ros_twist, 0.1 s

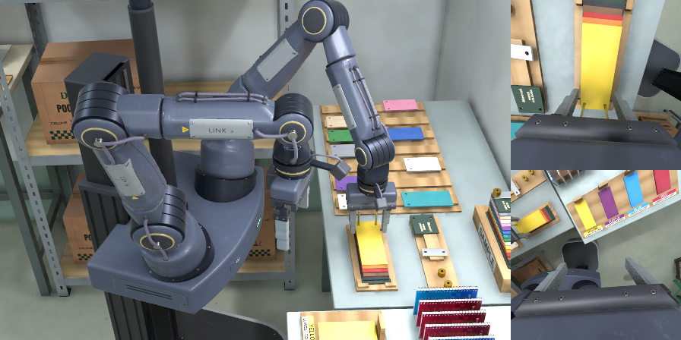R 358 -227 313, 0 0 -100, 0 -100 0, 110. L 439 113 30, 0 0 -100, -94 -34 0, 64. Base. Camera 651 -1148 1170, -29 74 -61, 94 34 -4

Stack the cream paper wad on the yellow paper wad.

right_twist: {linear: {x: 0.000, y: 0.000, z: 0.000}, angular: {x: 0.00, y: 0.00, z: 0.00}}
right_gripper: {position: 0.110}
left_twist: {linear: {x: 0.003, y: 0.011, z: 0.163}, angular: {x: 0.00, y: 0.00, z: 0.00}}
left_gripper: {position: 0.064}
cmd_vel: {linear: {x: 0.000, y: 0.000}, angular: {z: 0.00}}
